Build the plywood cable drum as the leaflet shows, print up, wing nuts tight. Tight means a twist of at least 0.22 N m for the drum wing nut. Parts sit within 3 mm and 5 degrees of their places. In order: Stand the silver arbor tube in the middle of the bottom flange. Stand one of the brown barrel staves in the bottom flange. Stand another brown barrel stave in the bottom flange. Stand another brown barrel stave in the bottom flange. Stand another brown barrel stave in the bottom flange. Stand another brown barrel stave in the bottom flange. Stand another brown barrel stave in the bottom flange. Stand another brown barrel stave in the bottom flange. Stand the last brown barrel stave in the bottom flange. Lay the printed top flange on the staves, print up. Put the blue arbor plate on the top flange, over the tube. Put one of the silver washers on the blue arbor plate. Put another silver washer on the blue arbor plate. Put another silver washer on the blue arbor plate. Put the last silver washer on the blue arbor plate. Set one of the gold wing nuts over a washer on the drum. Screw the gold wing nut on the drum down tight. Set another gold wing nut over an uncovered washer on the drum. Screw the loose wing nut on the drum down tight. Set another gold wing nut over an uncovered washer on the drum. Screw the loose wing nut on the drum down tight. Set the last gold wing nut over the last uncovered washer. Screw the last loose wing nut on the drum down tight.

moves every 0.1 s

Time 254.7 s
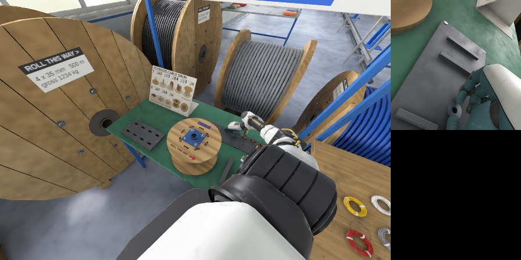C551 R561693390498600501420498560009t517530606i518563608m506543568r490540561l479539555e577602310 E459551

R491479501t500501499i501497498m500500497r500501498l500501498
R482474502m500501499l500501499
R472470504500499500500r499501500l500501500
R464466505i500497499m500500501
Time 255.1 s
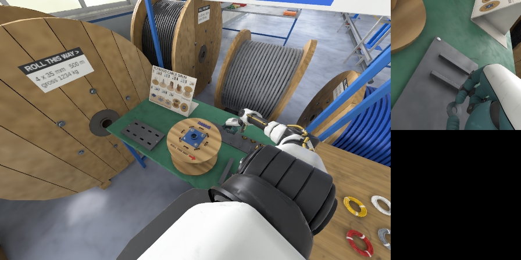C551 R554683391498600501419498559009t518530606i518563608m506544567r490541559l479540554e583596309 E459551

R457463506500499500500m500500501
R454462506500499500500
R453460505500499500500
R454459502499499500500
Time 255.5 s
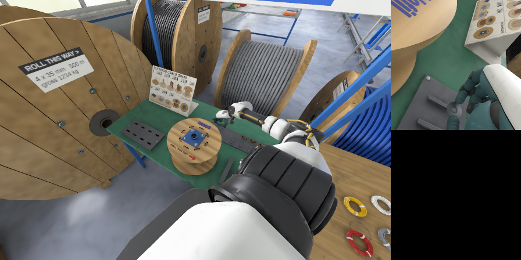C551 R536668394499600501418498558009t518530606i518563608m506544567r490541560l479541554e584592310 E459551

R456458498
R456459493500499500500
R458462485
R458467477
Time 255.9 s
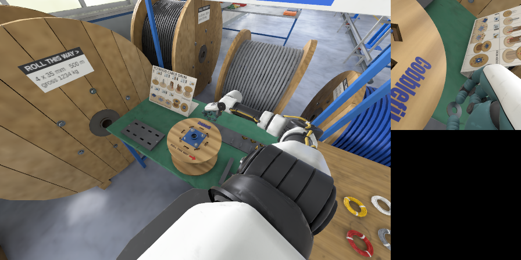C551 R518651391499600501418499557009t518530606i518563608m506544567r490541560l479541554e584590313 E459551

R459474469
R460482462499499500500
R462488457
R463492454i501496498
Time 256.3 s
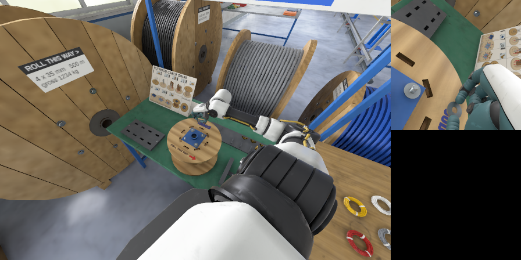C551 R502643376499600500417499556009t518530606i518563608m506544567r490541560l479541554e582596310 E459551

R464496452t500503499i501495498
R466498454500499500500m500500499r500501499l500500499
R471500460m500500498r500501498
R477501468499499499500i501495498
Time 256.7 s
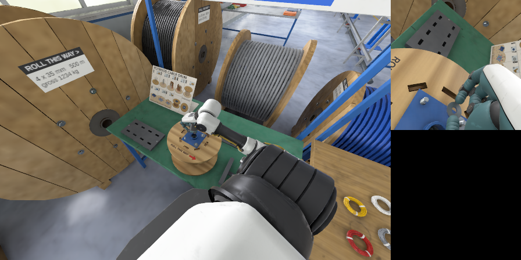C551 R488642358499600501417499555009t518529607i518563608m506544567r490542559l478541553e570617298 E459551

R485501478m500500498l500500499
R491501488
R496500495
hold
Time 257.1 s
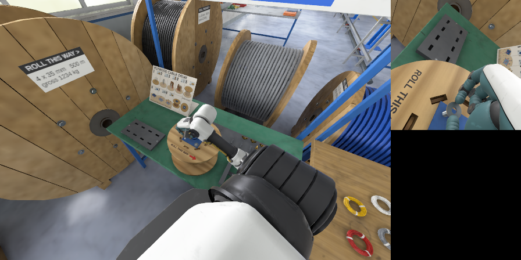C551 R485643352500600500417500555009t518529607i518563608m506544565r490542558l478541553e561625291 E459551

hold
R499501500
R499504500
R498505500
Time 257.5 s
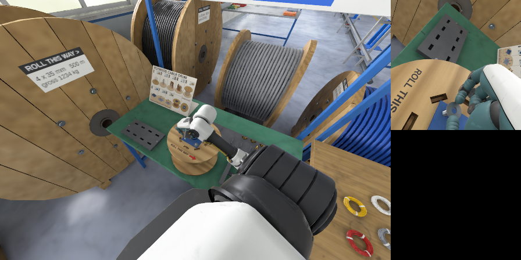C551 R485644352500600499416500555009t518529607i518563608m506544565r490542558l478541553e561625291 E459551

R498504500
R499503500
R499502500
R499502499
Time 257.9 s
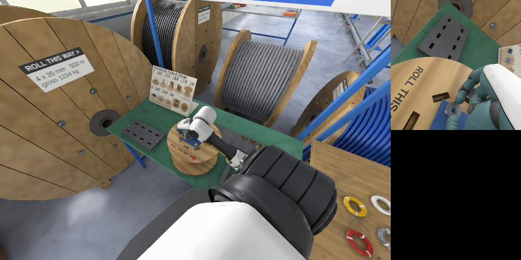C551 R484646352500600499416500555009t518529607i518563608m506544565r490542558l478541553e560626290 E459551

R499503499
R499505499
R499506499
R499505499
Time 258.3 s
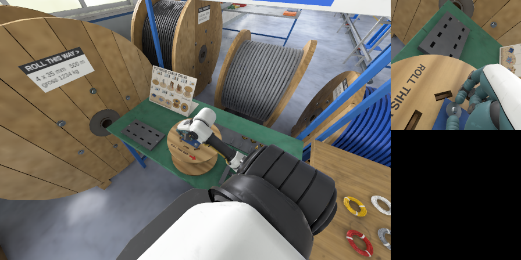C551 R484648352500600499416500555009t518529607i518563608m506544565r490542558l478541553e559627288 E459551

R499504500t499504497r500501499
hold
R499500499
hold
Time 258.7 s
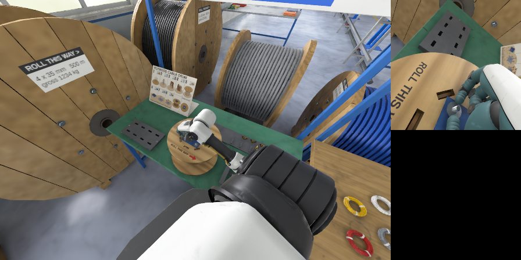C551 R485649352500600499416500555009t517530607i518563608m506544565r490543557l478541552e559627288 E459551

hold
hold
Rt500502499i500497499
Rt499500500i500499500
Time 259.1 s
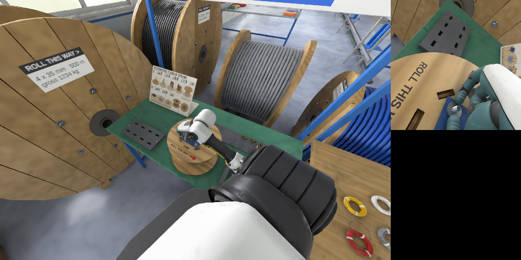C551 R485650352500600499416500555009t517530606i518563608m506544565r490543557l478541552e559627287 E459551

Rt500498500i500502500
Rt500495501i500505500
Rt500496500m500500501r500500501l500500501
Rm500499505r500500502l501498502
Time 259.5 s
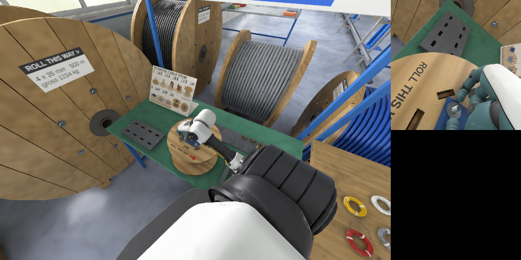C551 R485650352500600499416500555015t517526607i518567608m506544565r490543557l478541553e559627287 E459551

Ri499501499m500500506r500497504l501498503
Rm500500506r500498504l501498503
Rm500500505r500500502l500500502
Rr500500502l501500502
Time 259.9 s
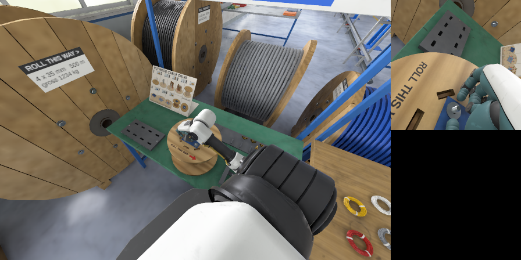C551 R485649352500600499416500555015t517525607i517568607m506544572r490541562l478538556e559627288 E459551

R499497500r500500502
R499494500l501500502
R499491499r500500502
R498488499r500500502
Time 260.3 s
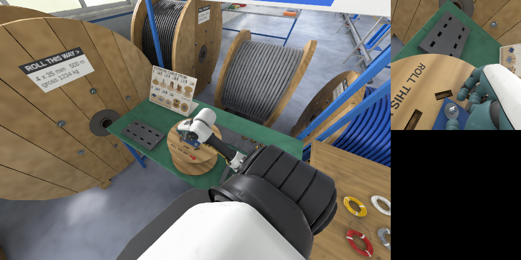C551 R485648352500600499417500555015t517525607i517568607m506543574r490541564l479538558e560627289 E459551

R498487499r500500502l500500501
R499488500
R499492500
hold
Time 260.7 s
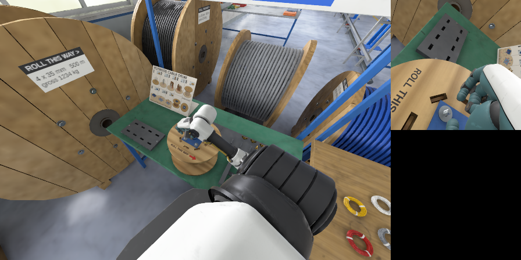C551 R485644352500600499417500555016t517525607i517568607m506543574r490541566l479538559e561625291 E459551

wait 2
Rt501500501i500501502
Rt501494509i498508511
Rt500481517i497522517
R499499499t499470515i498530513
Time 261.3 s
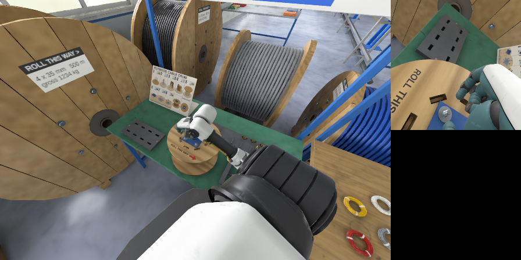C551 R484643352500600499416500555028t518518616i515579620m506543574r490541566l479538559e561625291 E459551

Rt501470507i501523505
Rt499482500i501513499
Rt498491499i501506499
hold
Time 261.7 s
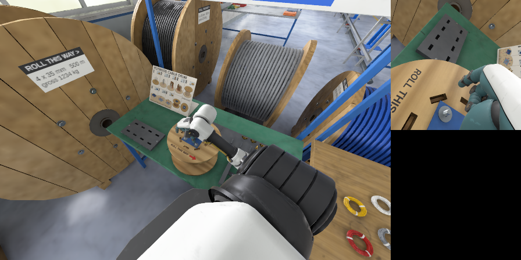C551 R485643352500600499416500555069t517489623i515604624m506543574r490541566l479538559e561625291 E459551

hold
hold
R503496503500503500500t500516502i500489502
R509493509500507500500
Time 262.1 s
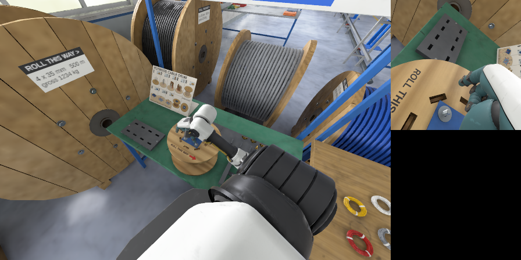C551 R485643352500600499417500556067t515491624i515603625m506543574r490541566l479538559e562625292 E459551

R518490517500514500500t500514501i500487501
R526489525500520500500t500509500i500489500
R534490532500526500500t500509499i500490499
R539493537501530500500t500511500i500490500
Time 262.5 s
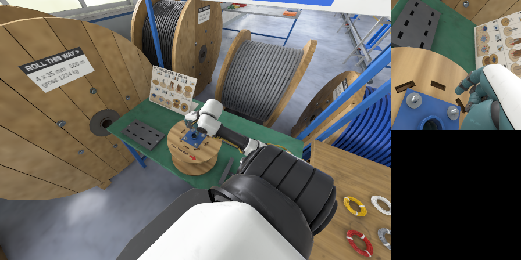C551 R496639362500600499435500576041t515508625i515586626m506543574r490541566l479538559e576611300 E459551

R542497539501532500500t500510500i500489500
R543501538500532500500t500510500i500488500
R544506536500531500500t500509500i500488500
R545510533500531499500t500508500i500495500
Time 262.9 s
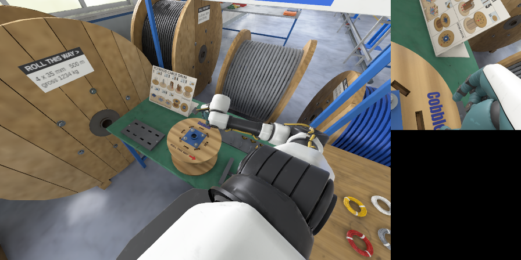C551 R514640379499600500476500597022t515521625i515572626m506543574r490541566l479538559e587591308 E459551

R546515528500529499500t500503500i500496500
R547520522501527500500i500497499l500501500
R547527513501524500500t500505499i500492499m500500499r500500499l500501499
R547531506500522499500t500501500i499500500m500500501r500499501l500501500
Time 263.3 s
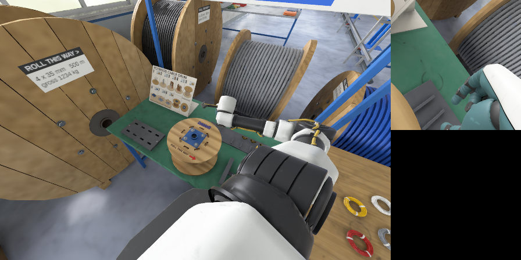C551 R534649389499600500515500599015t515525625i516567625m506543574r490541565l479539559e589588308 E459551

R547534500500520499500m500500501l500500501
R548535495500519499500r500500501
R548534492501517500500i500501500
R548532491501516500500
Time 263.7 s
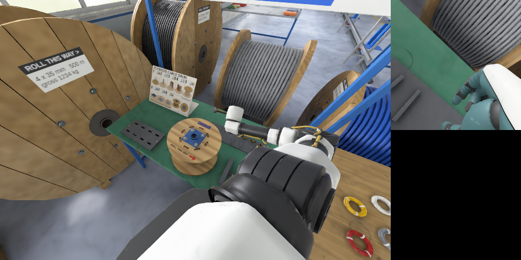C551 R555664388499600500542500591016t515525625i515568625m506543574r490540566l478539560e591590303 E459551

R549530490500515500500
R549529489500514499500
R544525490500512499500
R537520491500510500500
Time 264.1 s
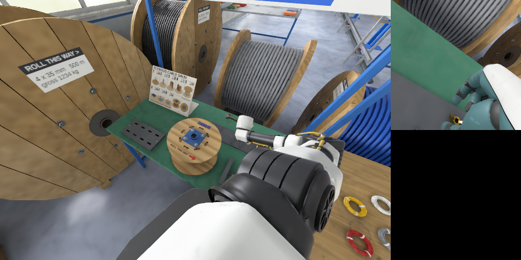C551 R575677384500600500559500581016t515525625i515568625m506543575r490540566l478539560e593592298 E459551

R527514493500507500500
R516508495500505499500
R506503497
R501499499
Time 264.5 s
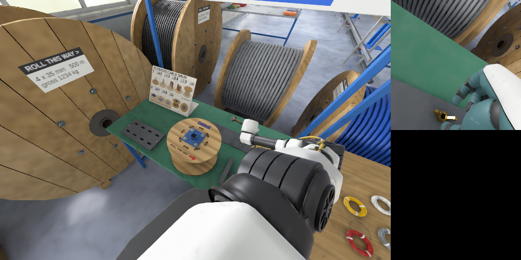C551 R583682382500600500565500576016t515525625i515568625m506543575r490540566l478539560e593594296 E459551

hold
hold
hold
R499501500
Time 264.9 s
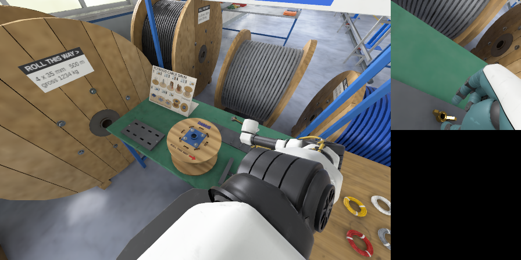C551 R583682382500600500565500576016t515525625i515568625m506543575r490540566l478539560e593594296 E459551

R499504500500499500500
R498507500
R498508499
R499509499
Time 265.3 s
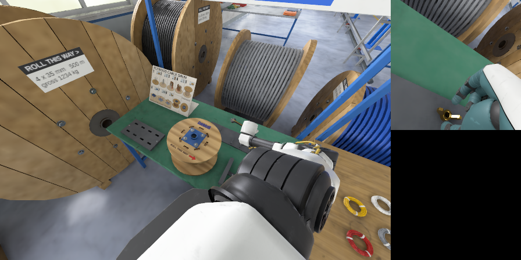C551 R583686382500600500565500576016t515525625i515568625m506543575r490540566l478539560e591599294 E459551

R499509500
R499508500
R499505499
hold
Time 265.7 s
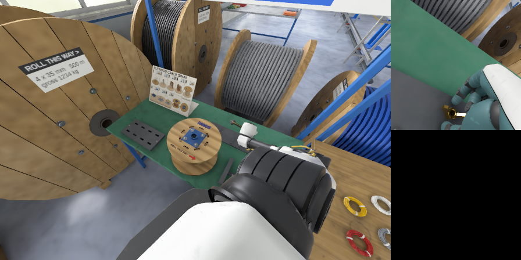C551 R583689382500600500564500576015t515525625i515568625m506543575r490540566l478539560e588603293 E459551

hold
hold
Rt500506500i500496500
hold
Ri500495500
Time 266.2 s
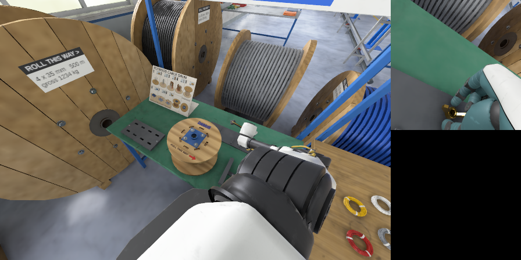C551 R583689382500600500565500576010t515529625i515565625m506543574r490540566l478539560e588603293 E459551

Rt500506500i500495500
Rt500506500i501495500
Rt500506499i501495500
Rt500507499i501495500
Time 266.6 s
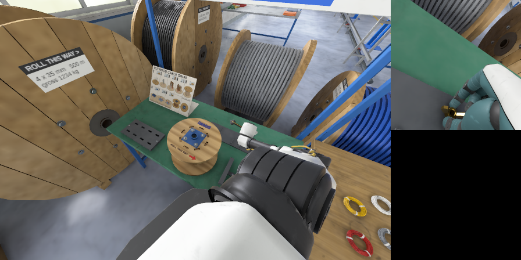C551 R583689382500600500564500576004t515533625i516561626m506543574r490540566l478539560e588603293 E459551

Rt500506498i500496498m500500499r500500499l501500499
Rt501509497i501492497m500500497r500500497l501500498
Rt501513496i501489496l501500497
Rm500500497r500500497
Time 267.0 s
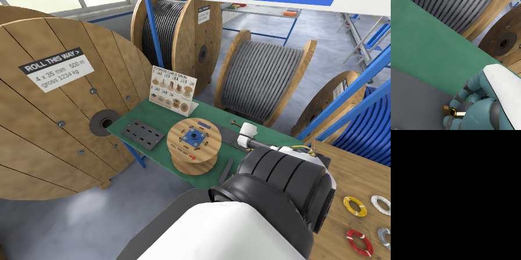C551 R583689382500600500565500576003t515534625i516560625m506543572r490540564l479539557e588603293 E459551

Rm500500497r500500497l501500497
Rm500500497r500500497
Rm500500497r500500497l500500498
Rm500500497r500500497l500500498
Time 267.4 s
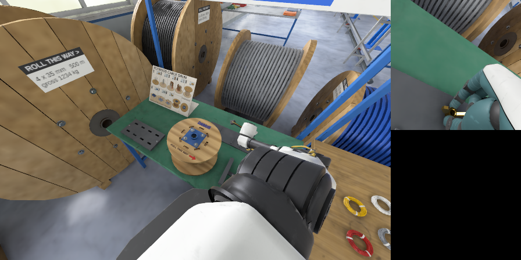C551 R583689382500600500565500576003t515534625i516560625m507544568r490540560l479539555e588603293 E459551

hold
Rm500500497r500501497l500501498
R499497500
R499494500m500500497l500501498
R497489501
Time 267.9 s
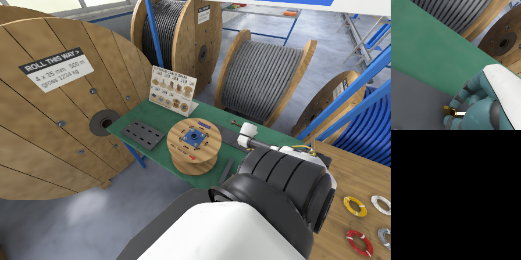C551 R583688382500600500565500576002t515534625i516560625m507544565r490541557l479540552e589603293 E459551

R492484501500498500500i502489496m500501498r499501499l500501499
R484478503500494500500
R474474505500491500500
R464471508500488499500r500502499
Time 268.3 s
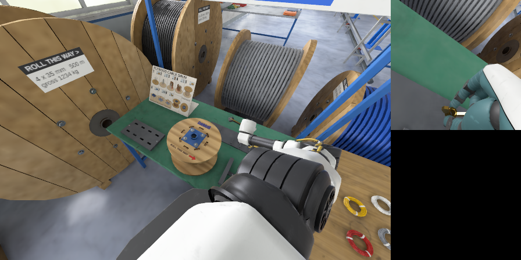C551 R577680383500600500559500581003t515534625i516560625m507545563r490542556l478541551e592595296 E459551

R456470509500485499500
R452470510500483500500
R451470510500483500500
R450470510500483500500
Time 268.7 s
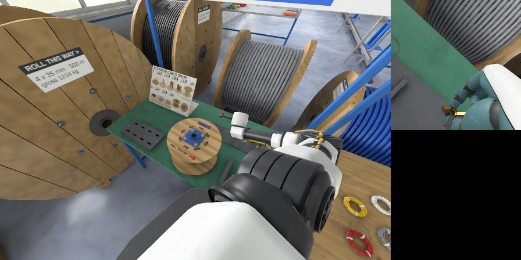C551 R559669387501600501539499592003t515534625i516560625m507545563r490543556l478541551e592591301 E459551

R450469511500482500500
R450470510500482500500
R450470509500482499500
R449470509500482499500
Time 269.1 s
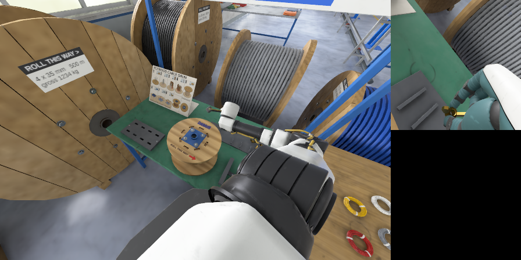C551 R538656391501600501514499599003t515534625i516560625m507545563r490543556l478541551e585598304 E459551

R449471508500482500500
R448473507501482500500
R447476505501482500500
R446479502501483500500
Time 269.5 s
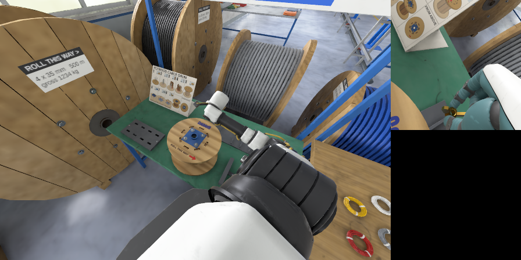C551 R516645394501600502488498599003t515534625i516560625m507545563r490543556l478541551e569611307 E459551

R445481500501482500500t503512496
R444483498501482499500
R448485497500484499500
R455488497500486500500
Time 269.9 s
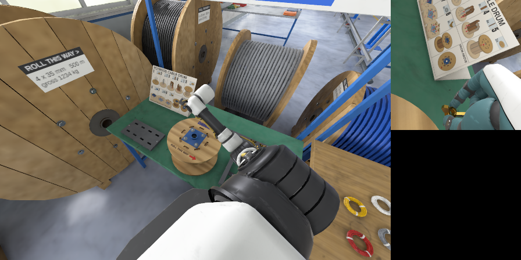C551 R494638394501600503463498593003t516535624i516560625m507545563r490543556l478541551e545621309 E459551

R465491497500489500500
R477493497501493500500t500511497
R487495498501496500500
R495496498
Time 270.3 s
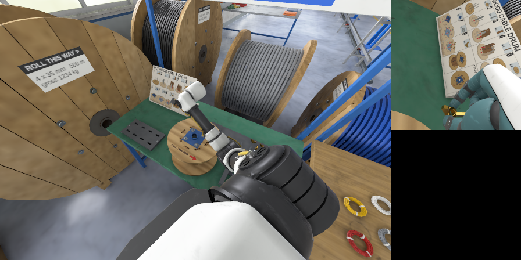C551 R483636394501600503453498588003t516534625i516560625m507545563r490543556l478541551e534622310 E459551

R499498498
hold
hold
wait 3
R501498498
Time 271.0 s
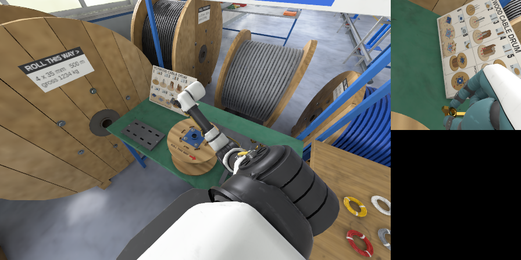C551 R483636394501600503452497588003t515534625i516560625m507545563r490543556l478541551e534622310 E459551

hold
hold
hold
B496502500
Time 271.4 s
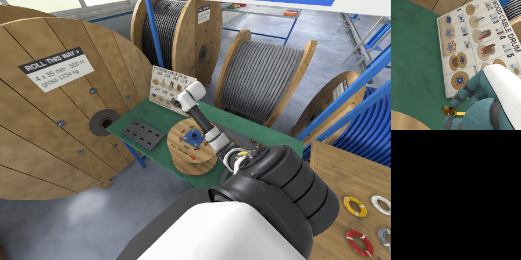C551 R483636393501600503452497588003t515534625i516560625m507545563r490543556l478541551e534622310 E459551

B485506499
B471513497
B460518496
B454520496
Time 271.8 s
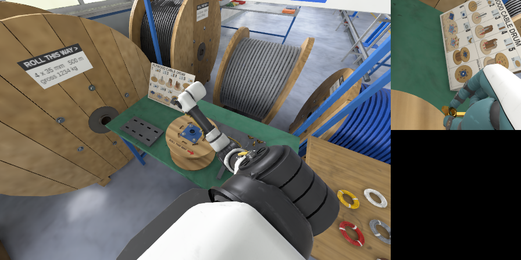C552 R484636391501600503452498588003t515534625i516560625m507545563r490543556l478541551e536622306 E459551

B455520497
B462517497
R497502505499500500500 B475511498
Rt502512496
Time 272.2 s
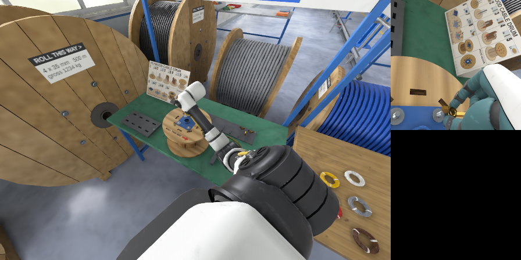C551 R483635395500600504452497588003t515534625i516560625m507545563r490543556l478541551e533622314 E459551

hold
hold
hold
hold
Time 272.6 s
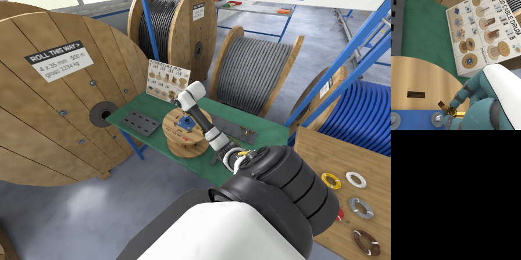C552 R483637393501600503452498588003t516534624i516560625m507545563r490543556l478541551e535622308 E459551

hold
hold
hold
hold
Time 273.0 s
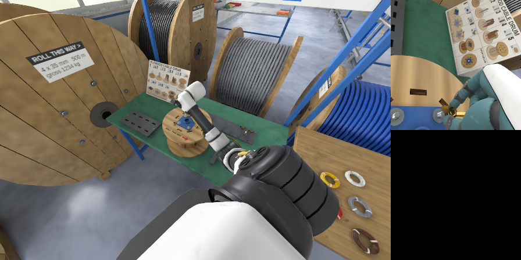C551 R483636393501600503452497588003t516534624i516560625m507545563r490543556l478541551e534622311 E459551

hold
hold
R499500499
R499502499
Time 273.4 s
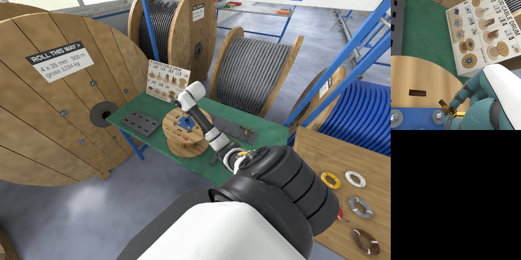C551 R483636393501600503452498588003t516534624i516560625m507545563r490543556l478541551e534622310 E459551

R499503500
R500504500
R500504501
R500504501
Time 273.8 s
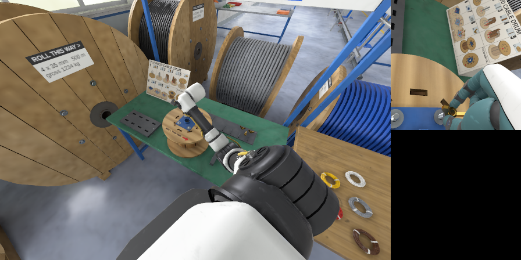C551 R483639394501600503452498588003t516534624i516560625m507545563r490543556l478541551e534622310 E459551

hold
hold
hold
R499499498
R499501498500500499500
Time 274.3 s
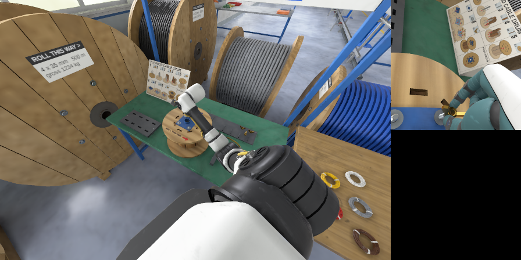C551 R483639394501600503452498588003t516534624i516560625m507545563r490543556l478541551e533622309 E459551

R500502498501500499500
R500502498
R500501498
R499500498
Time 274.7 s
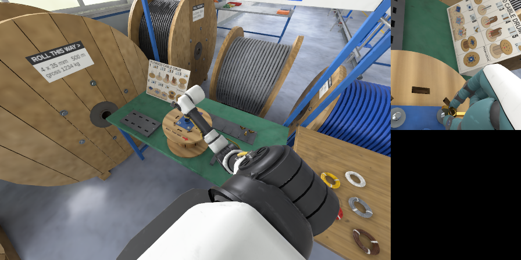C551 R483641394502600504452497588003t516534624i516560625m507545563r490543556l478541551e533623308 E459551

R499501498
R500502499
R500503499
R500503499
